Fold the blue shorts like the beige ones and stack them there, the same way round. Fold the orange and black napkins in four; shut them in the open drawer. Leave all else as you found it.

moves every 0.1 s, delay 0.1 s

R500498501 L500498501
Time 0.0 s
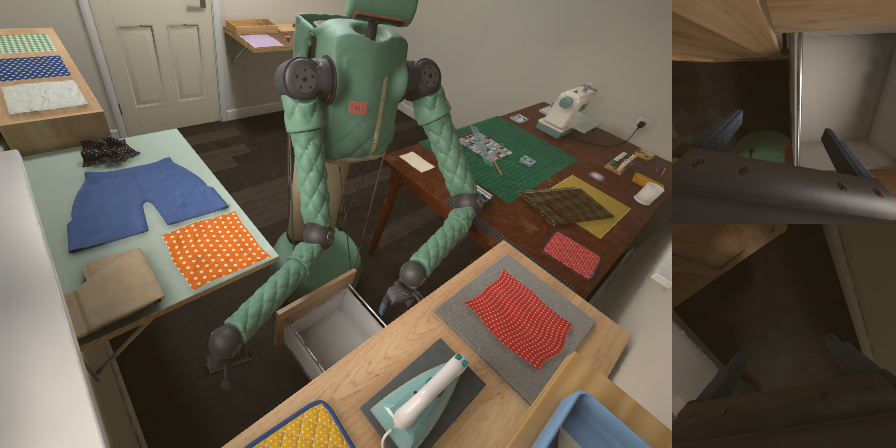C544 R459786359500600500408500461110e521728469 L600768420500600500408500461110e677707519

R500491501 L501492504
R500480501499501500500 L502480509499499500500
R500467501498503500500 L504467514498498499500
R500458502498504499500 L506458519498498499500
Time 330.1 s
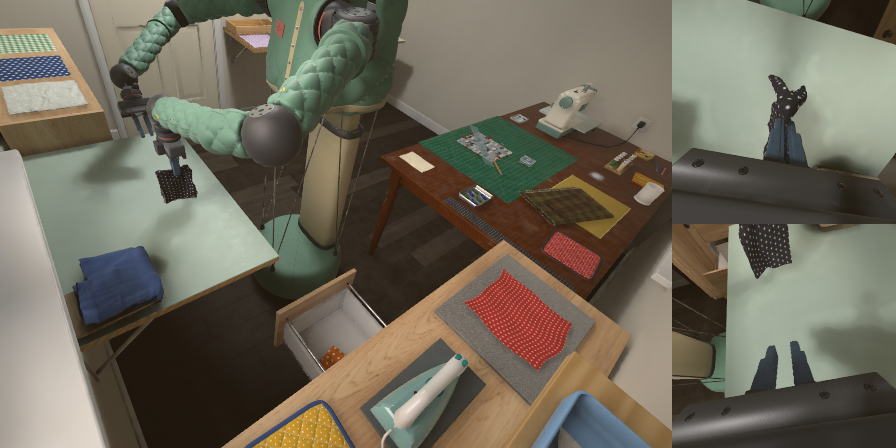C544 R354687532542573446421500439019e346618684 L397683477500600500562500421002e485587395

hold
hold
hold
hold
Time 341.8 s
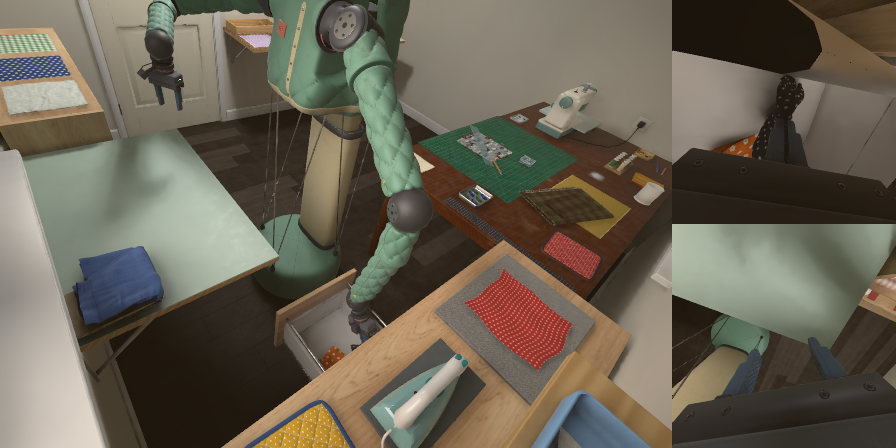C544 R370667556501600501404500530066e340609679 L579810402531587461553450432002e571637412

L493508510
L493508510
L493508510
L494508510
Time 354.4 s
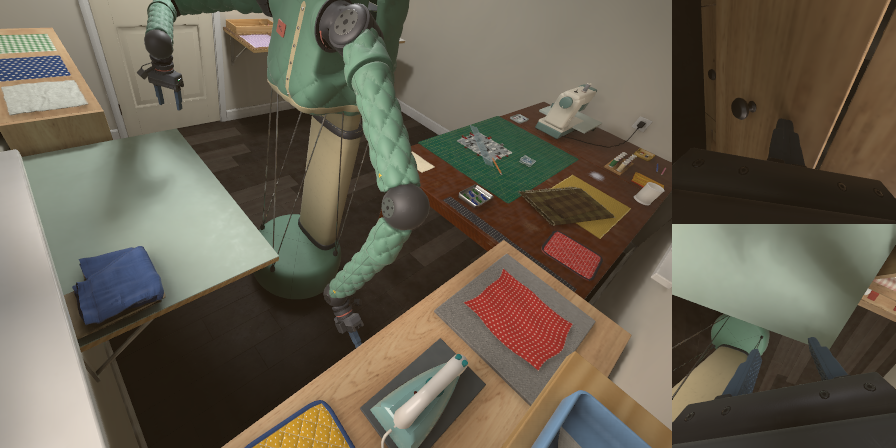C544 R369667557501600500404500530066e340609679 L569786385550559437536419453000e566631407

L515500481
L514500482
L512500485
L510500488
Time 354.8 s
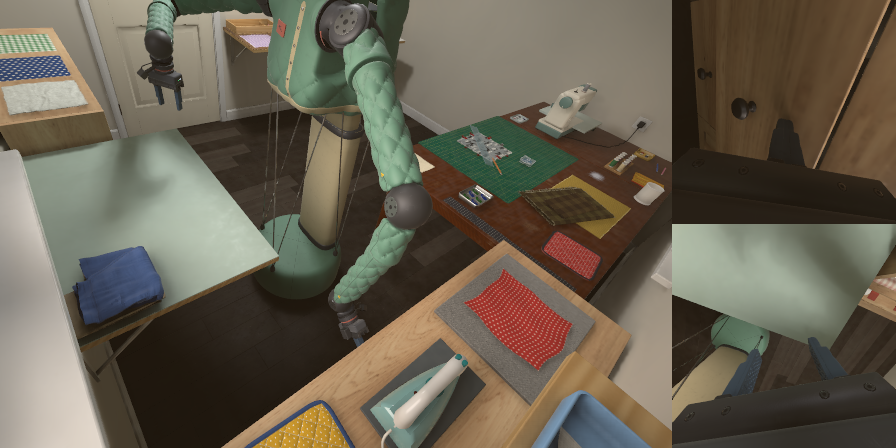C544 R369667557501600500404500530066e340609679 L573786380550559437536419453000e567630407

hold
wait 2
L506500493
L507500491
L508500490
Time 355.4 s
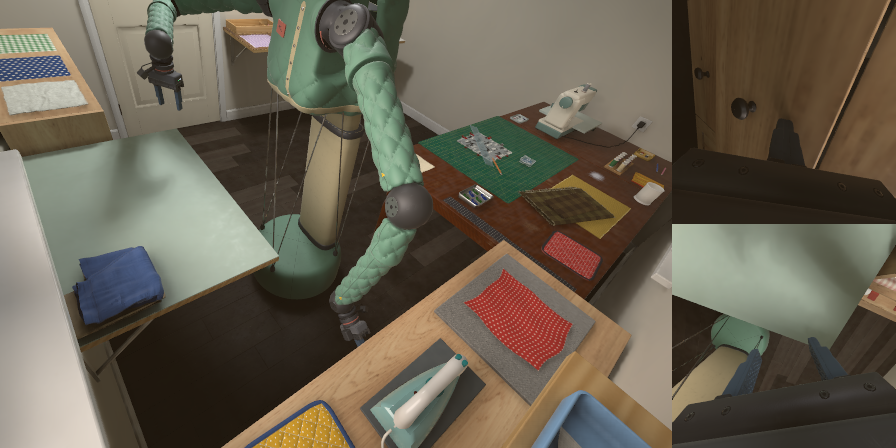C544 R369667557501600500404500530066e340609679 L574786379550559437536419453000e568630407

L509500489
L509500489
L509500489
L509500489
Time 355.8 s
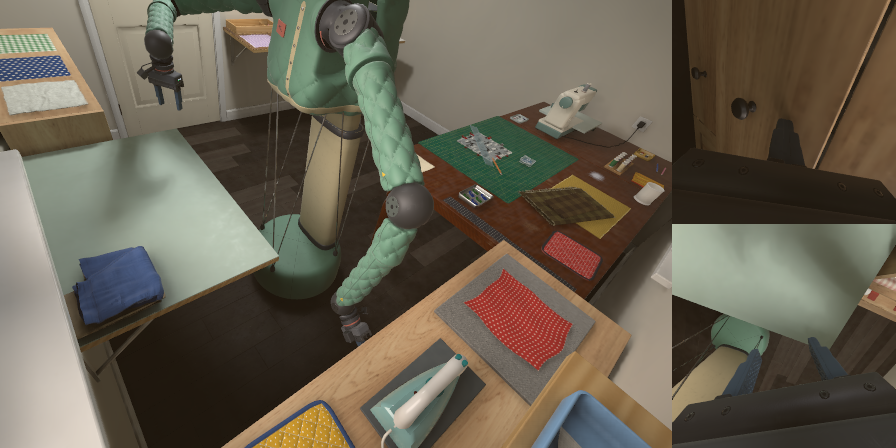C544 R369667557501600500404500530066e340609679 L575786378550559437536419453000e568629407

L509500489
L509500489
L508500490
L509500490
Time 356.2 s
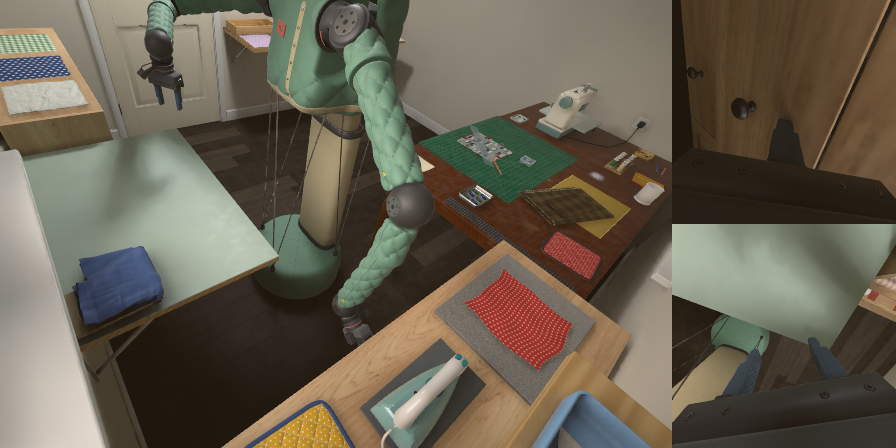C544 R369667557501600500404500530066e340609679 L576786376550559437536419453000e569629407

L509500489
L509500489
L509500489
L509500489
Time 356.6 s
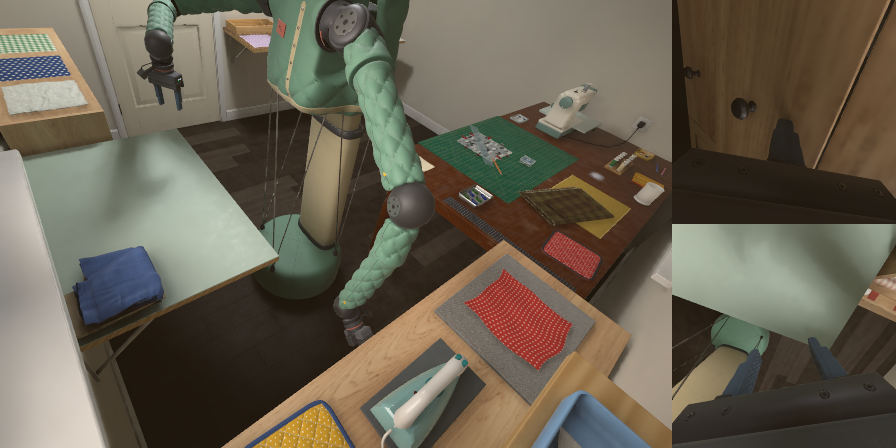C544 R369667557501600500404500530066e340609679 L577786375550559437536419453000e569629407

L509500489
L509500490
L508500490
L509500490
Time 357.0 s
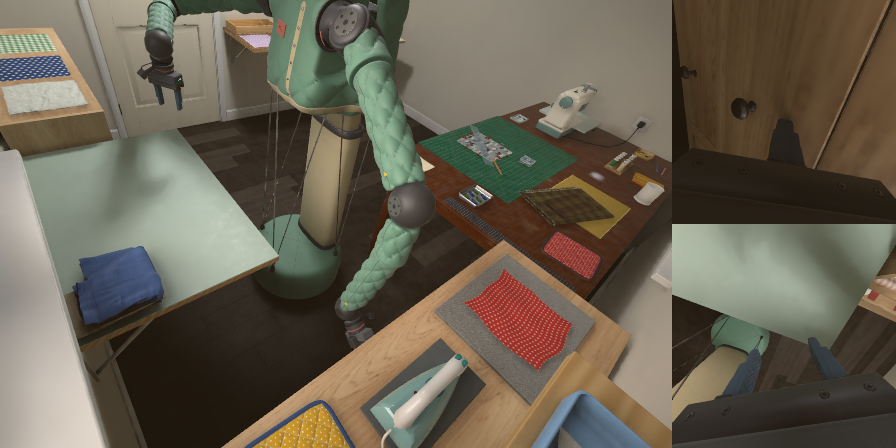C544 R369667557501600500404500530066e340609679 L579786373550559436536419454000e569629407

L509500490
L509500490
L508500490
L509500489
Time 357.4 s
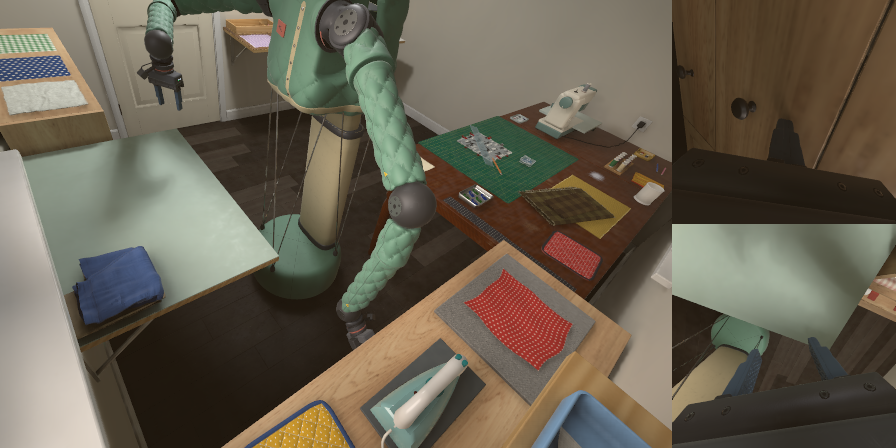C544 R369667557501600500404500530066e340609679 L580786372550559437536419453000e570629407

L510500488
L501500500500500500500
L500500500
L500500500499500500500
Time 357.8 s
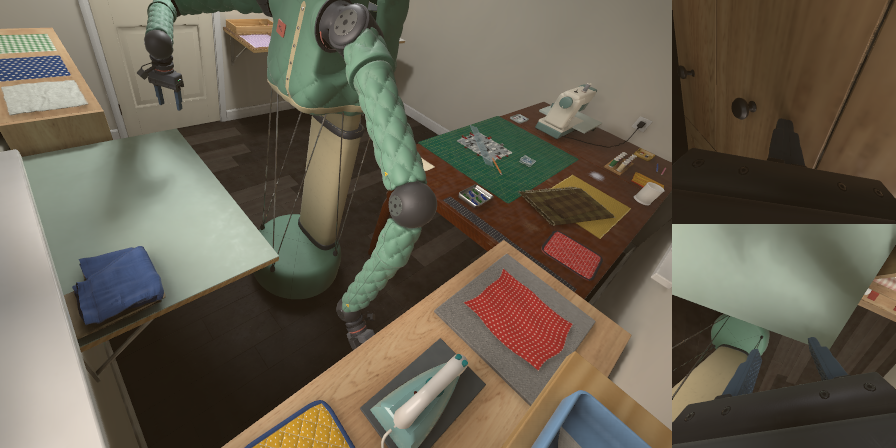C544 R369667557501600500404500530066e340609679 L580786372550560437536420453000e570629407

hold
hold
hold
L495496507500500500540
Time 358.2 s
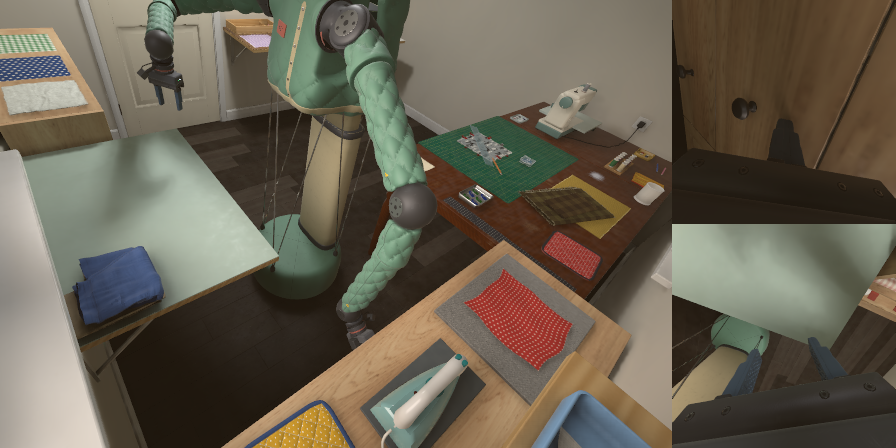C544 R370667556500600500404500530066e340609679 L580786372550559436536419454000e570629407

L488493515500500500540
L482490524500500500540
L479487528500500500540
L477484530502500501528
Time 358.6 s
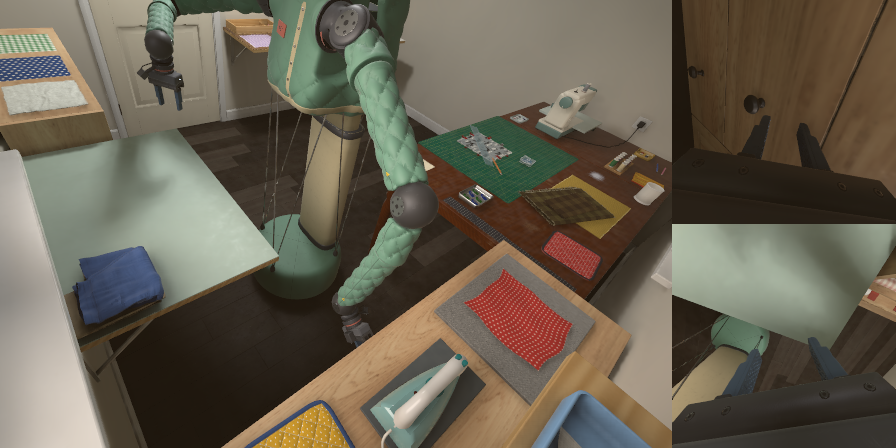C544 R370667556500600501404500530066e340609679 L574783378550559436536419453049e570628407

L478481530503500503500
L481479528504500503500
L481478528504500503500e506483495
L481476527504500504500e506482495
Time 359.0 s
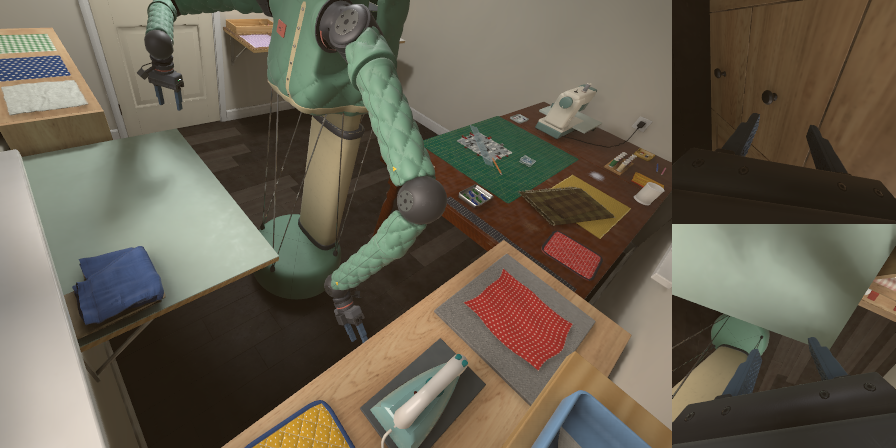C544 R369667556501600500404500530066e340609679 L565776390548564439539423449066e573622405

L483474527504500504500
L483472526505500503500
L484472525505500503500
L485471523505500504500
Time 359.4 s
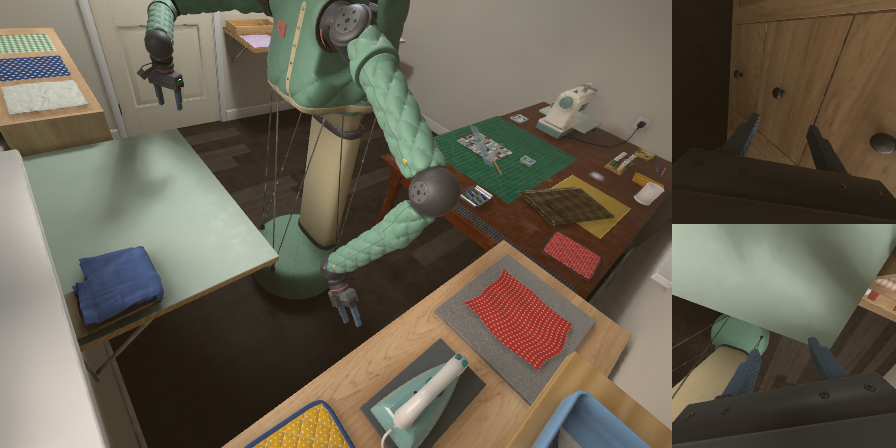C544 R369667556501600501404500530066e340609679 L557765401544570444543429444066e578614404

L485471523505500504500
L486470522506499505500
L487470521506500505500
L488467520506500505500
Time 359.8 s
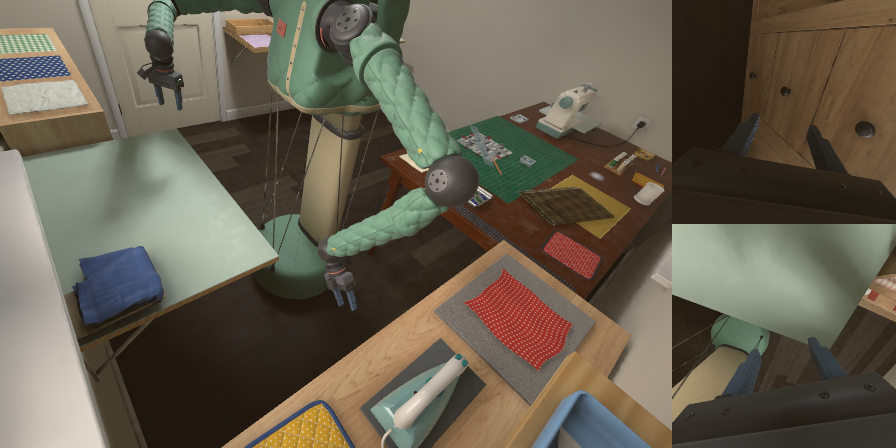C544 R369667556501600501404500530066e340609679 L551753410539577450548436439066e585605404

L488467520506500505500
L489467519507500505500
L489466518507500505500
L490464517506500505500
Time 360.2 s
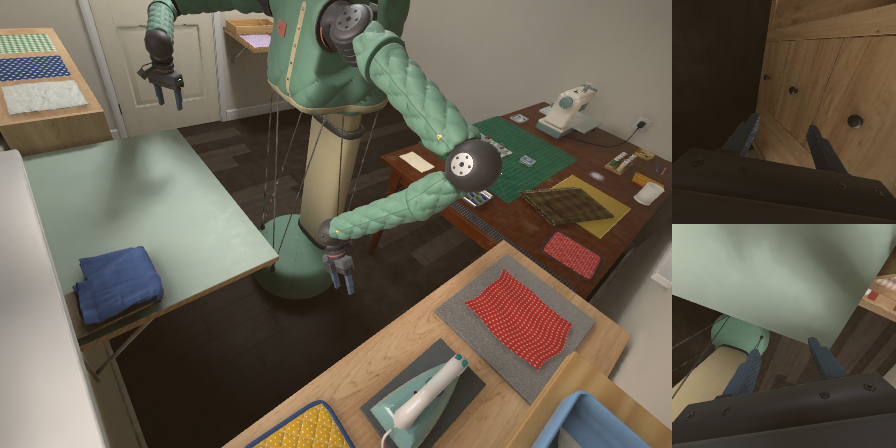C544 R370667556500600500404500530066e340609679 L546740418533584457552446434066e594594406

L491464517506500504500
L493470513505500504500
L495478509504500503500
L498487506
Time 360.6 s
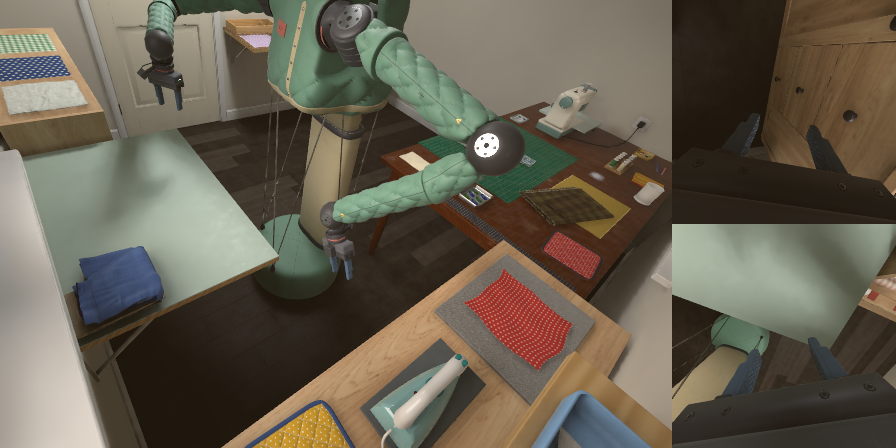C544 R370667556500600500404500530066e340609679 L542727424528589464555455430066e603584410

hold
hold
hold
hold
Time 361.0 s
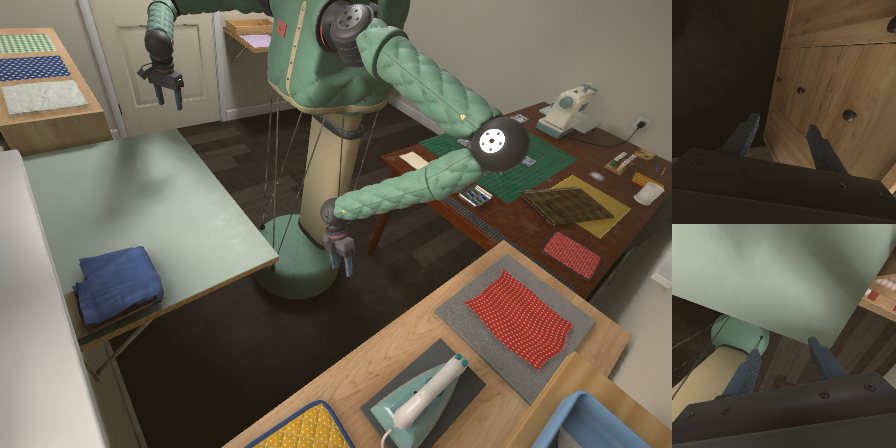C544 R369667556501600501404500530066e340609679 L542725425527590466555456429066e605582411

hold
hold
L500498502
hold
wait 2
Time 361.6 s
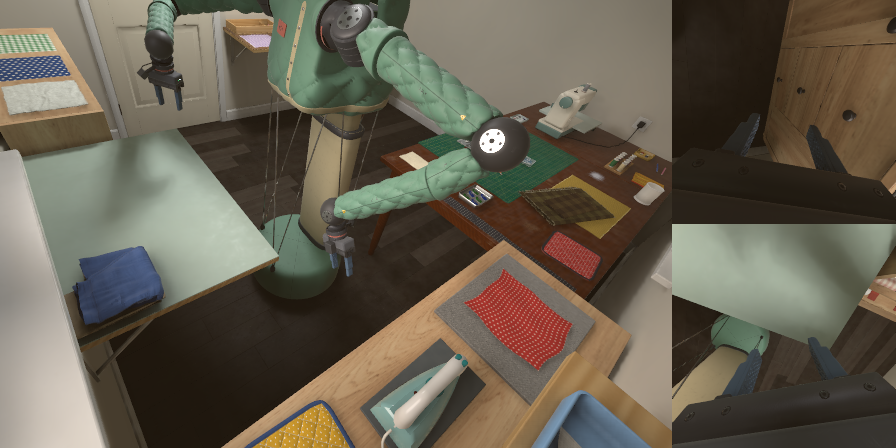C544 R370667556500600500404500530066e340609679 L542725425527590465555456429066e605582411

hold
hold
hold
hold
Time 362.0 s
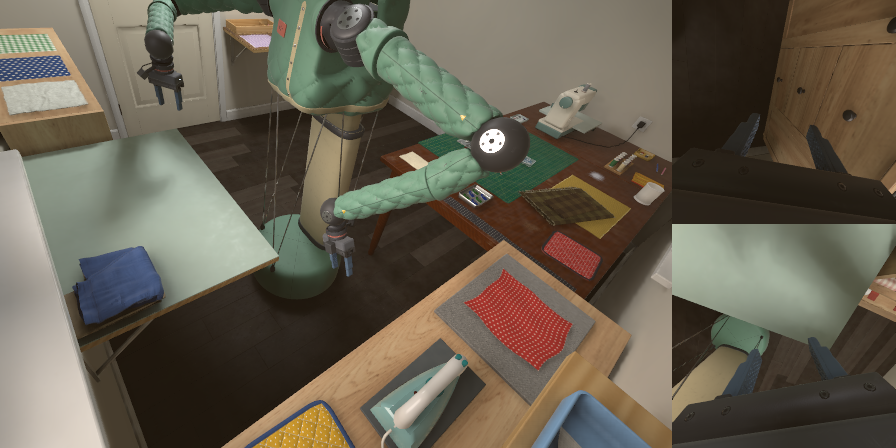C544 R369667556501600501404500530066e340609679 L542725425527590465555456429066e605582411

hold
hold
hold
hold
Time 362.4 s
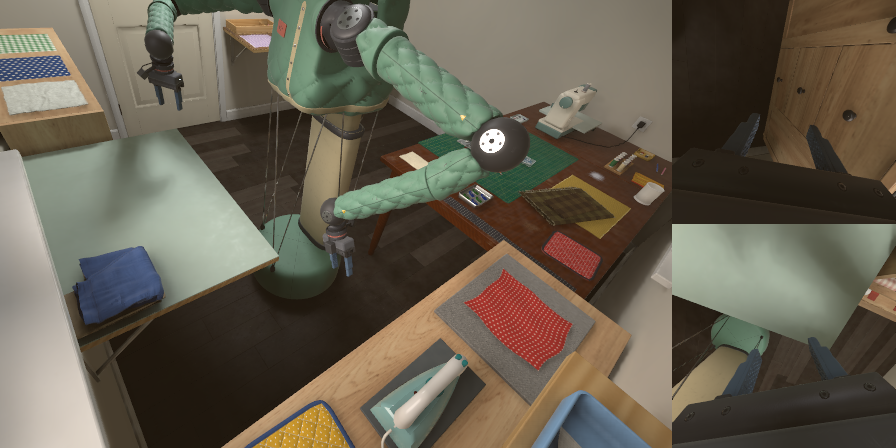C544 R370667556500600500404500530066e340609679 L542725425527590465555456429066e605582411

done
